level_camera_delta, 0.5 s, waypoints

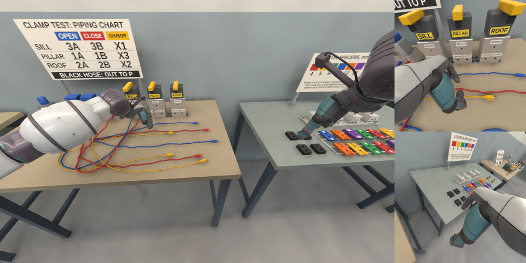R 363 274 340, -18 98 13, 83 7 56, 60, tips 22 3 153, 21 113 154, 9 54 92. L -254 465 612, 41 91 6, 36 -11 -93, 13, tips 24 -35 134, 26 -82 135, 9 -54 93. Base. Head -4 40. Camera 532, 0 64 77, 100 0 0

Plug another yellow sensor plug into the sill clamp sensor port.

R500500500500500500501t500500500i500500500m500500500 L583543500514534511501t500500500i499499500m500500499 B500500500
